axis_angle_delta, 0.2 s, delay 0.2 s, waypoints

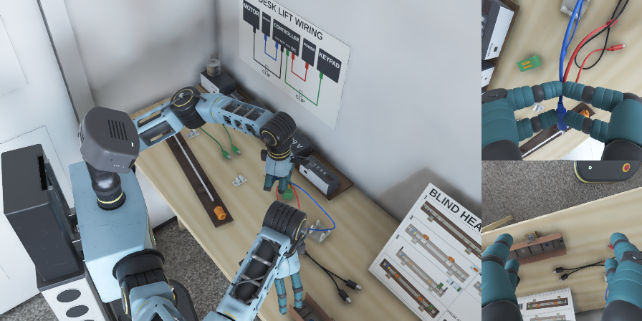R 356 -316 198, 0 0 -100, -1 100 0, 112, tips 19 -66 131, 19 66 131, -19 66 131, -19 -66 131. L 495 -32 171, 13 6 -99, -65 -75 -13, 0, tips 19 7 108, 19 -5 109, -19 -11 108, -19 10 106. Base. Camera 87 -782 1142, 25 65 -72, 93 -36 0

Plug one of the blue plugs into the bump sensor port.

right position: 0.0 0.0 0.0; rotation: -0.39 0.11 -0.91 0.4; index: 0.0 0.0 0.0; middle: 0.0 0.0 0.0; ring: 0.0 0.0 0.0
left position: 1.0 4.0 1.4; rotation: -0.05 0.03 1.00 36.2; thumb: 0.0 -1.1 -0.9; index: 0.0 1.7 -1.7; middle: 0.0 1.5 -1.4; ring: 0.0 -1.3 -1.1
base: 0.1 0.0 0.0
